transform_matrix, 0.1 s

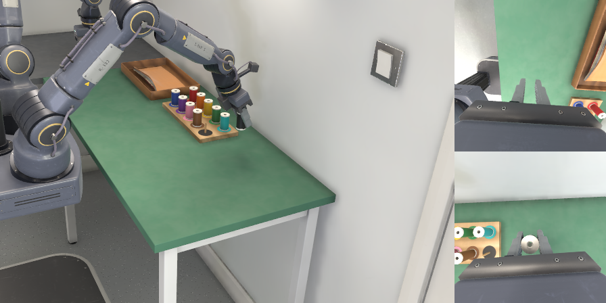R 641 -187 895, 45 3 -89, 5 -100 0, 28. L 351 349 932, 0 0 -100, 100 0 0, 20. Base. Camera -162 -1472 1617, 44 76 -48, 88 -48 6
right matrix: 0.890 0.054 0.453 0.641 0.048 -0.999 0.025 -0.187 0.453 -0.001 -0.891 0.895; gripper: 0.028
left matrix: 0.001 1.000 0.001 0.351 1.000 -0.001 -0.002 0.349 -0.002 0.001 -1.000 0.932; gripper: 0.020
base: 0.000 0.000 0.000

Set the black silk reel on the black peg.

right matrix: 0.886 0.116 0.449 0.630 0.103 -0.993 0.053 -0.149 0.452 0.000 -0.892 0.895; gripper: 0.023
